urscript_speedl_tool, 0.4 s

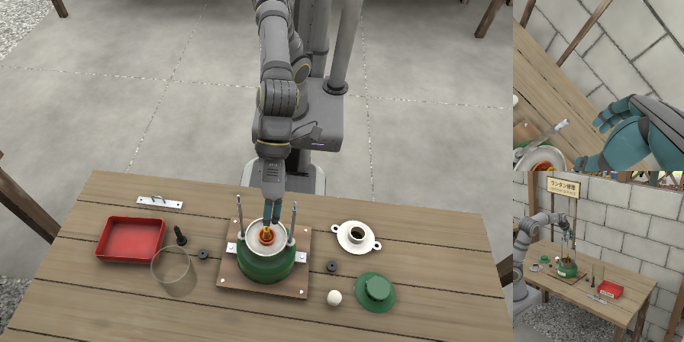R 24 584 347, -1 100 -1, -15 -1 -99, 44, tips 12 11 105, 17 67 105, 3 68 105. Base. Camera 868, -2 80 60, 100 2 0

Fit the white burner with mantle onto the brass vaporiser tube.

speedl(in_tool([0.132, 0.084, -0.025, 0.02, 0.00, -0.05]), a=5)
rq_move(116)
set_thumb([0.000, 0.000, 0.000])
set_index([0.000, 0.000, 0.000])
set_middle([0.000, 0.000, 0.000])
set_base([0.000, 0.000, 0.000])
